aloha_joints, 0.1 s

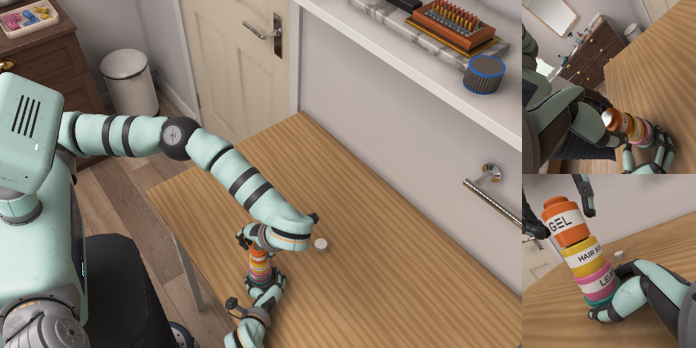R joints 38 51 -60 105 15 -5 115, 461 -43 20, -8 93 -37, 100 9 0, 52, tips 14 8 105, 18 72 105, 4 73 105. L joints 116 3 -106 48 -103 138 -45, 462 -42 139, 0 0 -100, 61 -79 0, 45, tips 13 -10 105, 18 -68 105, 3 -68 105. Torso joints 217. Base. Camera 353 -604 1062, 14 64 -76, 96 -27 -4
[2.016, 0.057, -1.858, 0.844, -1.805, 2.408, -0.786, 0.56, 0.013, -0.010, 0.105, 0.018, -0.068, 0.105, 0.003, -0.068, 0.105, 0.660, 0.898, -1.047, 1.841, 0.266, -0.086, 2.004, 0.65, 0.014, 0.008, 0.105, 0.018, 0.072, 0.105, 0.004, 0.073, 0.105, 0.217, 0.000, 0.000, 0.000]

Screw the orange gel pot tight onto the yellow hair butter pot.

[1.930, 0.101, -1.748, 0.762, -1.743, 2.433, -0.442, 0.56, 0.013, -0.011, 0.105, 0.017, -0.068, 0.105, 0.003, -0.068, 0.105, 0.662, 0.900, -1.051, 1.840, 0.268, -0.089, 2.005, 0.46, 0.014, 0.039, 0.098, 0.017, 0.050, 0.102, 0.004, 0.061, 0.104, 0.216, 0.000, 0.000, 0.000]
